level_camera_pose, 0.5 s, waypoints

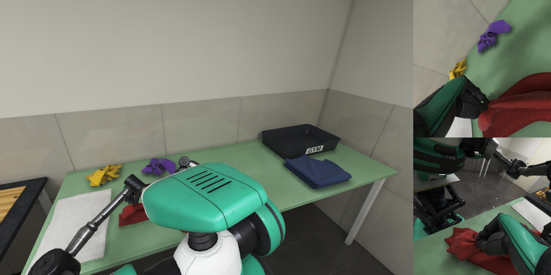R -110 706 655, 23 95 -19, -59 -2 -81, 0, tips 13 40 125, 21 51 126, 3 51 125, -13 48 122, -28 49 110. L -340 704 700, -18 98 -4, 34 2 -94, 0, tips 13 -40 125, 22 -51 126, 2 -50 125, -13 -47 121, -28 -49 109. Base. Camera 774, 0 45 89, 100 -1 0
R472676414523595481441498419000t500500500i500500500m500500500r500500500l500500500 L415676425482598496534502406000t500500500i500500500m500500500r500500500l500500500 B500500500

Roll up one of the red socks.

R471683413517597485442498419000t507538480i498477489m502490495 L416683422486599497534502406000t507463480i497522489m503510495l500499500
